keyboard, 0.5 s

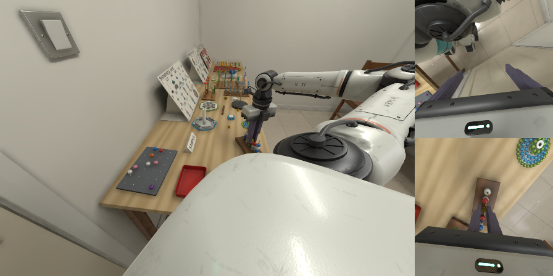R 204 416 499, 0 100 -1, 95 0 32, 16. L -251 198 -269, 0 100 0, -50 0 -87, 128. Base. Head -60 39. Camera 488, 0 64 77, 100 0 0

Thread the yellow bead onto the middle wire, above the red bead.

R> f1 z7
